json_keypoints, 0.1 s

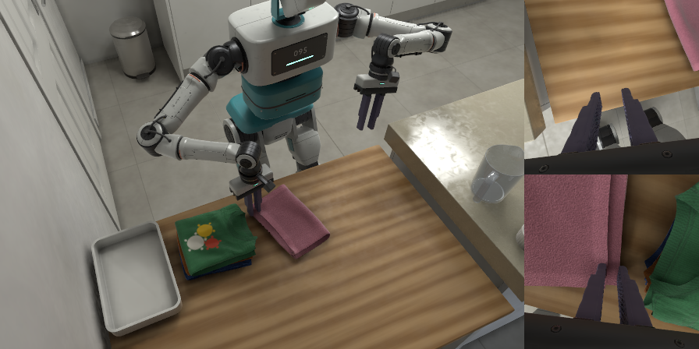R 390 -305 828, 3 0 -100, 7 -100 0, 17. L 376 120 992, 22 -26 -94, -17 -96 22, 30. Base. Camera 1084 -624 1952, -56 28 -78, 48 88 -2
{"right": {"points": [386.0, -304.8, 948.3, 388.9, -286.0, 828.3, 391.6, -323.1, 828.3]}, "left": {"points": [350.2, 150.7, 1104.5, 372.1, 96.1, 997.0, 380.8, 144.1, 986.0]}, "base": [0.0, 0.0, 0.000]}

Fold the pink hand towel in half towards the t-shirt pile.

{"right": {"points": [386.0, -304.6, 953.3, 388.9, -287.3, 833.2, 391.5, -323.5, 833.5]}, "left": {"points": [350.2, 150.7, 1104.4, 372.1, 96.0, 996.9, 380.9, 144.0, 985.9]}}
